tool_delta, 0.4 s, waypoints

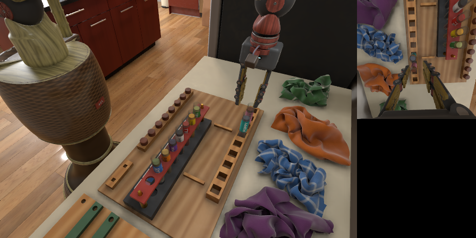R 198 418 503, -2 100 -1, -87 -1 50, 39. Camera 595, -3 70 71, 100 4 0

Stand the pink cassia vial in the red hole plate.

R476489510501499500500
